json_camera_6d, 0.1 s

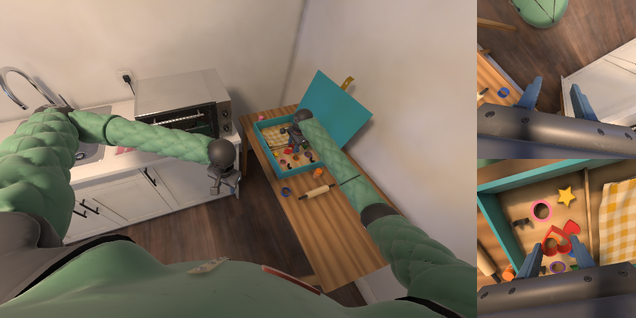R 304 -67 994, 0 61 79, -32 -75 58, 49. L -49 110 678, 0 60 80, -89 -37 28, 50. Base. Camera 872, 0 -60 -80
{"right": {"position": [0.304, -0.067, 0.994], "rotation": [-0.948, 0.250, -0.197, -0.318, -0.753, 0.576], "gripper": 0.049}, "left": {"position": [-0.049, 0.110, 0.678], "rotation": [-0.465, 0.710, -0.529, -0.885, -0.371, 0.281], "gripper": 0.050}, "base": [0.000, 0.000, 0.000]}

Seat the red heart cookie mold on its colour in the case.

{"right": {"position": [0.302, -0.078, 1.033], "rotation": [-0.948, 0.254, -0.193, -0.318, -0.759, 0.569], "gripper": 0.039}, "left": {"position": [-0.049, 0.110, 0.678], "rotation": [-0.466, 0.710, -0.529, -0.885, -0.371, 0.281], "gripper": 0.050}, "base": [0.000, 0.000, 0.001]}
